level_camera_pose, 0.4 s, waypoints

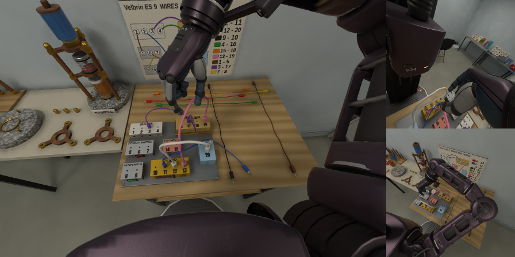R -8 195 176, 13 97 -19, -82 0 -57, 15, tips 13 20 104, 12 59 105, 5 36 63, -8 34 55, -18 33 49. Base. Head -5 57. Camera 518, 0 84 54, 100 0 0
R498549294513597481418500443015t500500500i500500500m500500500r500500500l500500500 B500500500 E500500

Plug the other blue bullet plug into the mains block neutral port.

R528577292522591464415500447015l500500499 E499500
